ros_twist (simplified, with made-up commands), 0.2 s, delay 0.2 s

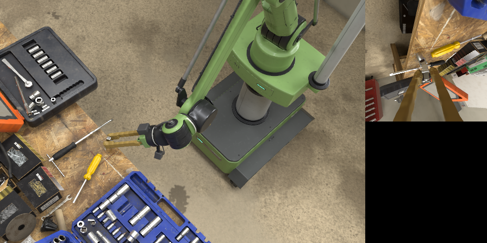R 803 -92 65, 53 -67 -53, 84 48 23, 19. Camera 1130 450 1343, -38 -30 -87, -73 68 9

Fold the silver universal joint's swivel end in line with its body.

twist: {linear: {x: 0.012, y: 0.005, z: 0.003}, angular: {x: -0.24, y: 0.40, z: 0.00}}
gripper: {position: 0.000}
